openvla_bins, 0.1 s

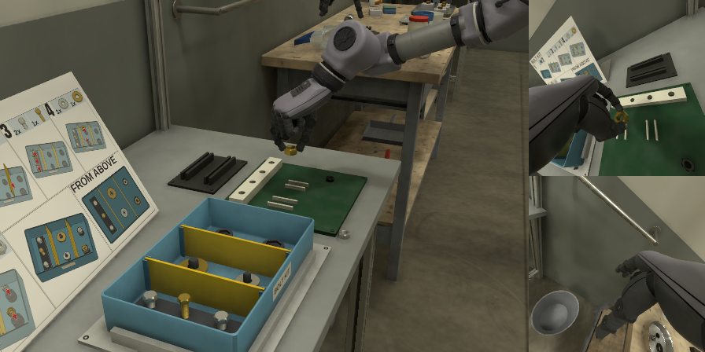R 232 -491 1634, 0 90 44, -92 -17 35, 96, tips 15 -12 123, 26 105 124, 5 106 125, -16 106 122, -40 102 103. L 54 -59 1056, 0 90 44, 100 -4 9, 8, tips 14 -32 124, 22 -65 125, 5 -45 63, -12 -43 56, -28 -40 51. Base. Camera 513, 0 -90 -44

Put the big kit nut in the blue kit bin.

128 128 128 128 128 128 255 128 128 128 128 128 128 128 128 128 128 128 128 128 128 128 125 138 109 129 113 120 0 128 128 128 128 128 128 128 128 128 128 128 128 128 128 128 128 128 128
